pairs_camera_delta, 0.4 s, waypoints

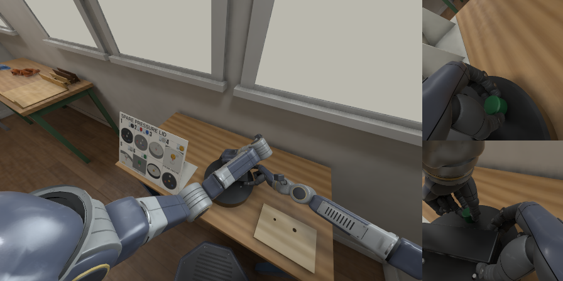R 166 174 669, -76 38 53, 10 -74 67, 46, tips 15 16 124, 24 79 125, 5 75 124, -10 40 63, -21 39 58. L 96 120 732, 1 67 74, 86 37 -34, 21, tips 15 -30 124, 23 -66 125, 5 -66 124, -10 -43 56, -22 -42 51. Base. Camera 1557, 0 -67 -74

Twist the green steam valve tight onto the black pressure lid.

R: position x=+1 y=-2 z=+0 rotation rx=+0.2 ry=+0.1 rz=+0.1 grip=-16 thumb thumb_x=+3 thumb_y=+37 thumb_z=-11 index index_x=-2 index_y=-22 index_z=-4 middle middle_x=+0 middle_y=-16 middle_z=-4 ring ring_x=+0 ring_y=+0 ring_z=-5 little little_x=+1 little_y=+0 little_z=-4 | L: position x=+0 y=+1 z=+0 rotation rx=+0.1 ry=+7.4 rz=+8.1 grip=-15 thumb thumb_x=+4 thumb_y=-32 thumb_z=-14 index index_x=-2 index_y=+18 index_z=-6 middle middle_x=+0 middle_y=+16 middle_z=-7 ring ring_x=+0 ring_y=+0 ring_z=+0 little little_x=+0 little_y=+0 little_z=+0 | base forward=+0 left=+0 turn_left=+0.0
